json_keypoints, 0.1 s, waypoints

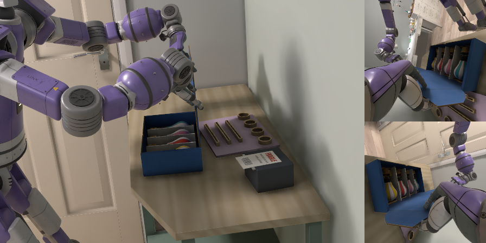R 551 30 228, 51 30 -80, -52 85 -2, 18, tips 14 23 125, 15 70 126, 6 43 74, -10 40 66. L 526 347 228, 55 -22 -81, 38 93 1, 18, tips 13 -24 124, 15 -70 125, 7 -43 74, -10 -40 66. Base. Camera 633 -1491 815, -8 92 -39, 100 4 -9
{"right": {"points": [489.1, -5.8, 324.2, 560.6, 13.9, 227.9, 540.5, 46.5, 227.3], "thumb": [13.9, 23.2, 124.6], "index": [15.3, 69.8, 125.6], "middle": [6.5, 43.3, 74.0], "ring": [-9.9, 40.4, 65.9]}, "left": {"points": [460.4, 373.0, 324.5, 533.6, 364.7, 227.9, 519.3, 329.5, 227.6], "thumb": [13.3, -23.6, 124.5], "index": [14.8, -69.8, 125.1], "middle": [6.7, -43.3, 73.8], "ring": [-9.8, -40.4, 65.6]}, "base": [0.0, 0.0, 0.000]}

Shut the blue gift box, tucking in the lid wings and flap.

{"right": {"points": [475.2, 8.4, 318.5, 552.5, 14.5, 225.1, 540.2, 49.8, 224.7], "thumb": [15.2, 23.7, 124.7], "index": [15.3, 69.6, 125.5], "middle": [6.4, 42.7, 73.6]}, "left": {"points": [447.6, 355.6, 318.5, 525.0, 362.0, 225.3, 518.9, 325.8, 224.9], "thumb": [15.0, -24.2, 124.6], "index": [14.7, -70.1, 125.2], "middle": [6.6, -43.0, 73.8], "ring": [-9.8, -40.5, 64.9]}, "base": [0.0, 0.3, 0.000]}
